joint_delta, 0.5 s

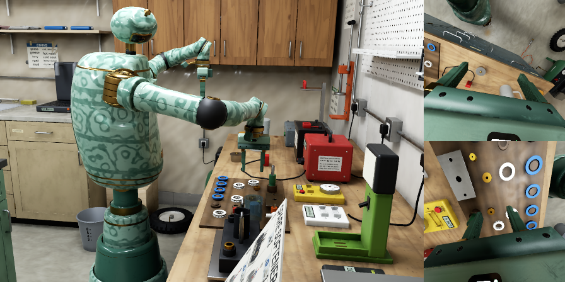R joints 84 32 -90 93 113 -103 12, 482 -146 108, 0 0 -100, -99 14 0, 53. L joints 135 79 -107 130 157 -129 98, 309 341 310, 0 0 -100, 0 100 0, 110. Torso joints 415. Base. Camera 276 -1489 542, 4 97 -24, 100 -4 1

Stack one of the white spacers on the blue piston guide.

R463323495331452536497503 L500499500500500501500500 B500500500
